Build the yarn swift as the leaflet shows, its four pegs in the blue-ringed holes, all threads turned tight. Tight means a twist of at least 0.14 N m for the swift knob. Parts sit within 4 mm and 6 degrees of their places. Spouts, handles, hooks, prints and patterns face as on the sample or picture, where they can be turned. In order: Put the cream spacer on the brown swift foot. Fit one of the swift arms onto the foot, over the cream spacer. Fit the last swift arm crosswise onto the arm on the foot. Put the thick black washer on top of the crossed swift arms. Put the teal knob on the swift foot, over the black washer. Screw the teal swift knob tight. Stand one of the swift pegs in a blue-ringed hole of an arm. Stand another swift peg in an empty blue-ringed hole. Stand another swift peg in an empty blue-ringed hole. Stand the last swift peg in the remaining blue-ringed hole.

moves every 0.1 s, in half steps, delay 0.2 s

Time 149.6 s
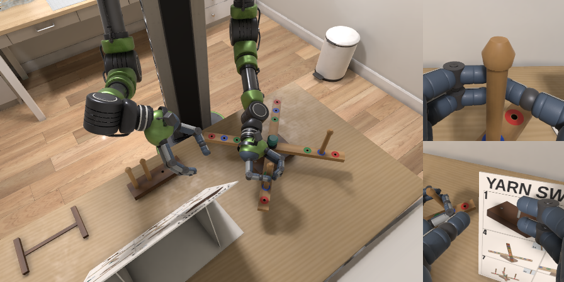C554 R487645340569557455445500416047t500467646i512531646m488532647e427645430 L539684347544508410410503456009t500514628i512488629m488488629e526653487

Lt500508501
hold
hold
hold
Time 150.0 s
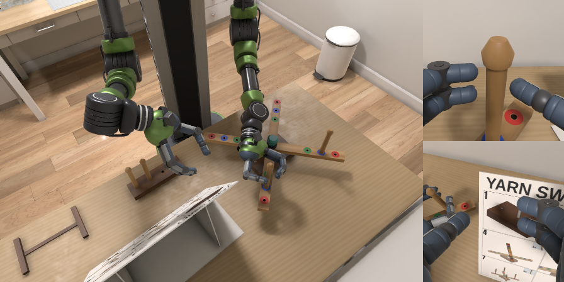C554 R487645340569558455445500416047t500467646i512531646m488532647e427645430 L539684347544508410410503456031t500525629i512477631m488477630e526653487

hold
L499498504496500501500
L497496509492500499500
L496498511490500500500
L496498513488500500500
L494498513488500502500
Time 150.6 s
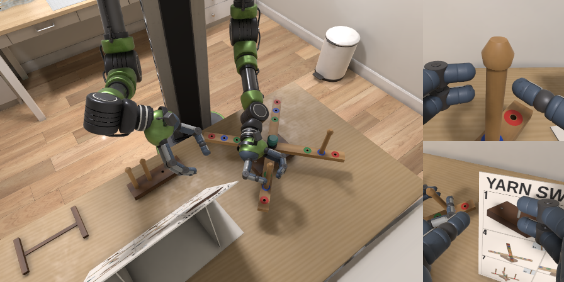C554 R487645340569558455445500416047t500467646i512531646m488532647e427645430 L538684347544506410410502456033t500525630i512476631m488476630e526653487

L496498513488500502500
L496496511490500502500
L498498511490500500500
L497498509
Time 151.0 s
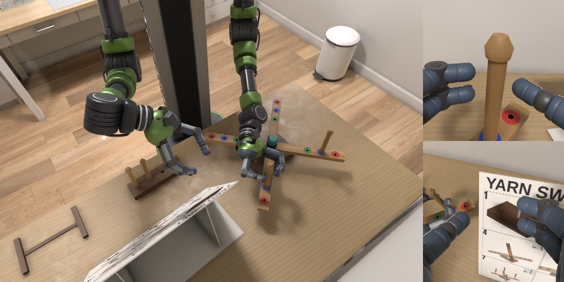C554 R487645340569557455445500416047t500467646i512531646m488532647e427645430 L538684349544500410410498456033t500525630i512476631m488476630e526653488

hold
hold
Lt500496500i500504500m500504500
L500498502t500495500i500505500m500505500
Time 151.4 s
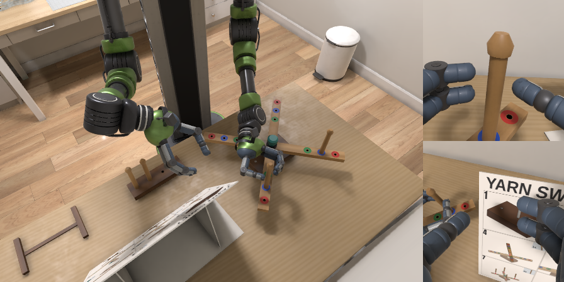C554 R487645340569558455445500416047t500467646i512531646m488532647e427645430 L537684350544497410410497457033t500525630i512476631m488476630e526653488

Lt500495500i500505500m500505500
Lt500495500i500505500m500505500
Lt500495500i500505500m500505500
Lt500495500i500505500m500505500
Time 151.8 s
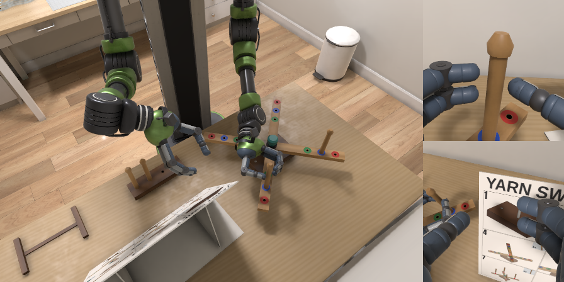C554 R487645340569557455445500416047t500467646i512531646m488532647e427645430 L537684350544497410410497457023t500520630i512481631m488481630e526653488

Lt500495500i500505500m500505500
Lt500495500i500505500m500505500
Lt500500499i500502500m500499500
Lt500496497i500502498m500502498
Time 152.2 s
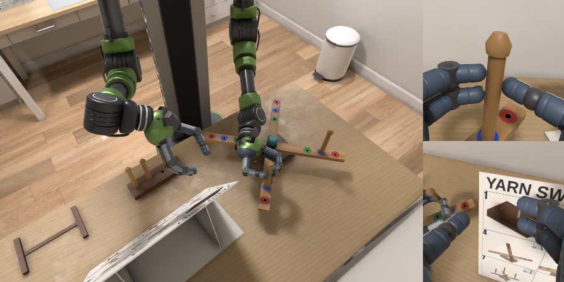C554 R487645340569557455445500416047t500467646i512531646m488532647e427645430 L537684350544497410410497457013t500515630i512486631m488486631e526653488

Lt500492495i500505497m500505497
Lt500489493i500507496m500508496
Lt500490494
hold
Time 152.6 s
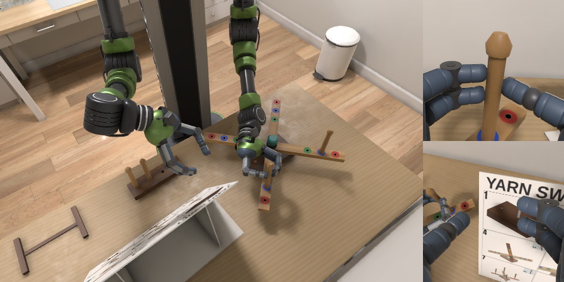C554 R487645340569558455445500416047t500467646i512531646m488532647e427645430 L537684350544497410410497457010t500514629i512487630m488487630e526653488

Lt500491495
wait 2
L502500500504498501500
L506498497508496501500
L507498493512496500500
L509498492512494500500t500493497i500506498m500506498
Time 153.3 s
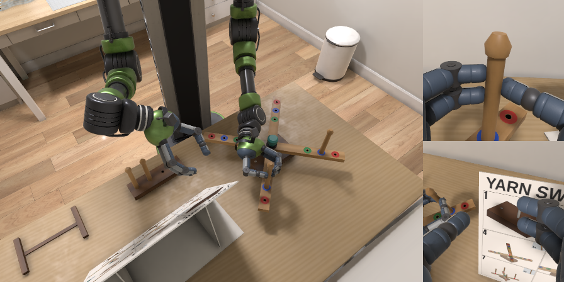C554 R486645340569557455445500416047t500467646i512531646m488532647e427645430 L537684350544498410410497456009t500513628i512487630m488487630e525653488

Lt500498499i500502499m500502499
Lt500501500i500499500m500499500
Lt500502500i500498500m500498500
Lt500503500i500497500m500497500
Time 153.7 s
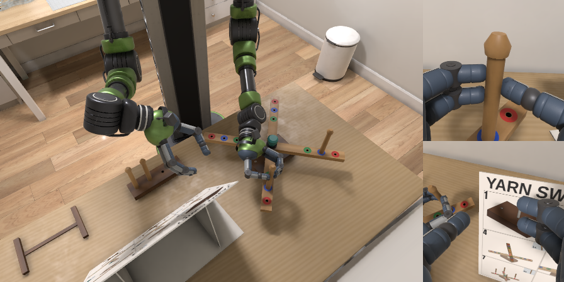C554 R487645340569558455445500416047t500467646i512531646m488532647e427645430 L539684348547504412412500453010t500514629i512487630m488486630e525653488

Lt500504500i500496500m500496500
Lt500509500i500491500m500491500
Lt500508500
hold
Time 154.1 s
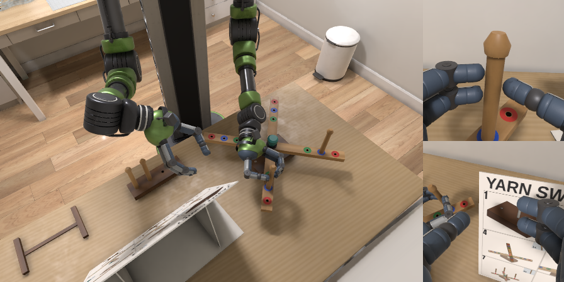C554 R487645340569557455445500416047t500467646i512531646m488532647e427645430 L539684348547504412412500453021t500520629i512481631m488481630e525653488

hold
hold
hold
R490512514500504500500t500504500i500496500m500496500 L491496518
R478528528500506500500t500505500i500495500m500495500 L486492537t500505500i500496500m500496500
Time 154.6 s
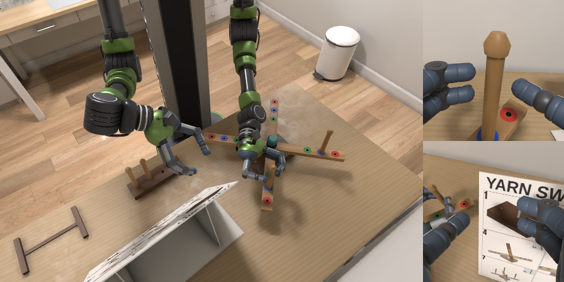C554 R487645340569557455445500416047t500467646i512531646m488532647e427645430 L539684348547504412412500453032t500525629i512476631m488476631e525653488

R459552547498512498500t500505500i500495500m500495500 L493486556502504502500t500506500i500494500m500494500
R443566560497518496500t500505500i500495500m500495500 L512474561502506502500m500495500
R431570564495524495500t500504499i500497500 L544464556507510503500
R424566559493526493500t500515495i500489497m500489497 L572456543509512505500
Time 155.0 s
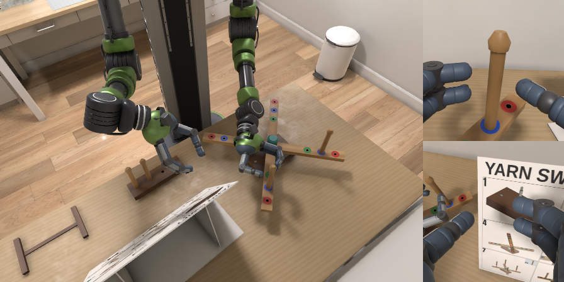C554 R481653346566557451441500420036t500473646i512526646m488526646e424650440 L538682355545505411411500455042t500530629i512471631m488471631e525654496

R416556554488528488500t500505498i500497499m500497499 L590452528517516507500
R401546555483528483500t500497502i500501501m500501501 L598450515526518512500
R391536562478528479500t500493503 L598448504535518515500
R386528571474524476500 L599452496541516514500
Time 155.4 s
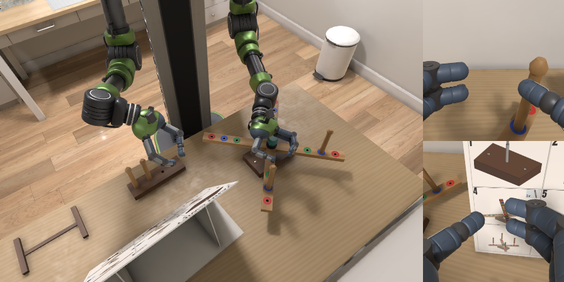C554 R467663355561549438429500430024t500480644i512521646m488521646e420655462 L550674361537513408407500463044t500531629i512470631m488470631e526655502

R389530579472520476500 L602458492543516513500
R398540583470518477500 L612462488540520512500
R412560581470520479500 L620468491538526510500
R427582577470522480500 L629474497532532507500
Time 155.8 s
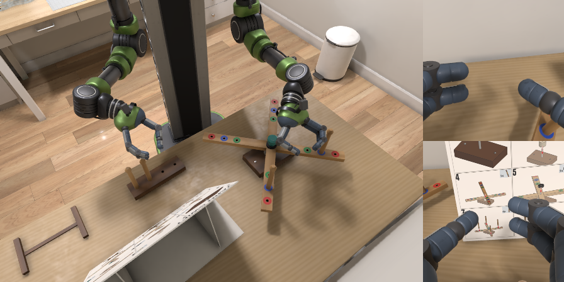C554 R448668367558530424420500440030t500476646i512523647m488523647e423654483 L567667359525537410404500473044t500531629i512470631m488470631e532653491

R447602559473526482500 L629480505527536504500
R466614540475532486500 L625484510523538502500
R480608524480532489500 L605486511518534501500
R488588514487526494500 L581488511514526502500
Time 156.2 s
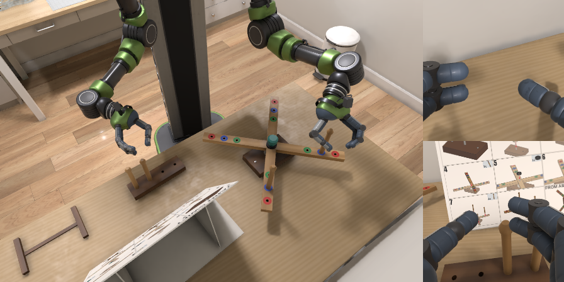C554 R438683378548511413413500451030t500476646i512523647m488523647e430652493 L588664359507552415400500492044t500531629i512470631m488470631e550646475

R493558507491518497500 L550492508508518501500
L523494506
L507496503
R498502502
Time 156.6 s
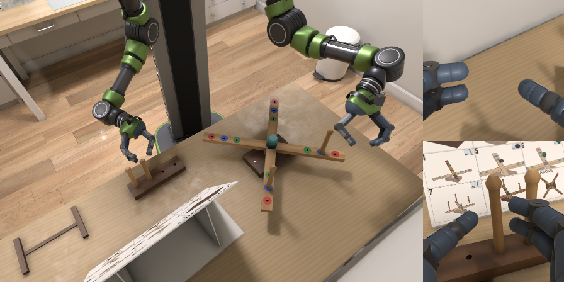C554 R436694379537503407407500463030t500476646i512523647m488523647e431652494 L600663360496557418400500505044t500531629i512470631m488470631e561639468

hold
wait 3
L496498501
L494498501
hold
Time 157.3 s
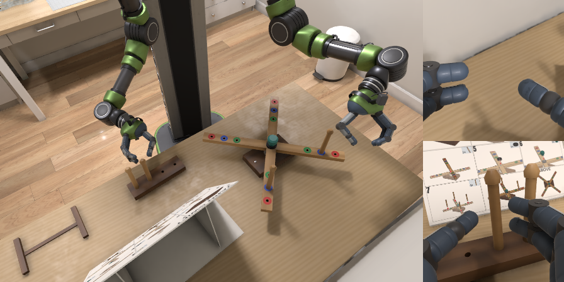C554 R436695379537504407407500463030t500476646i512523647m488523647e431652494 L600663360495557418400500505044t500531629i512470631m488470631e561638468

hold
hold
R504502487
R508504472
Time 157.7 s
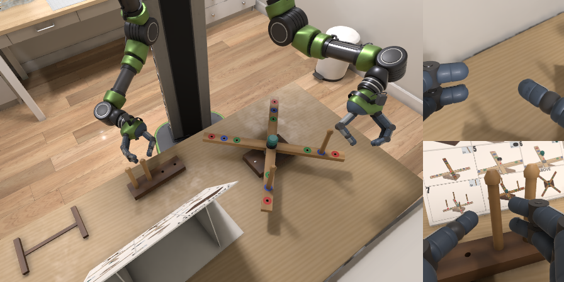C554 R436695379537504407407500463030t500476646i512523647m488523647e431652494 L599663360495557418400500505044t500531629i512470631m488470631e561639468

R512506462
R512508462t500501500i500499500m500499500
R513508466t500505499i500496499m500496499
R511506470t500502500i500498500m500498500
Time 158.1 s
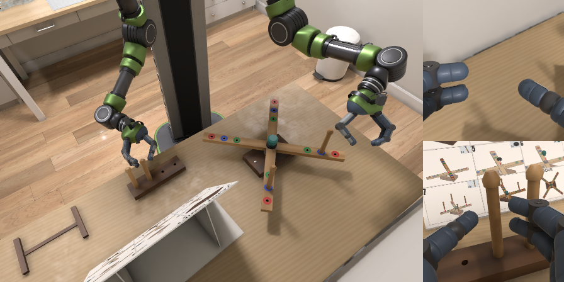C554 R438696374537504407407500463030t500476646i512523647m488523647e427653490 L599663360495557418400500505044t500531629i512470631m488470631e561639468

Rt500506498i500495499m500495499
R503500491t500499500i500500501m500500501
Ri500501500m500501500
Rt500502501i500497500m500497500
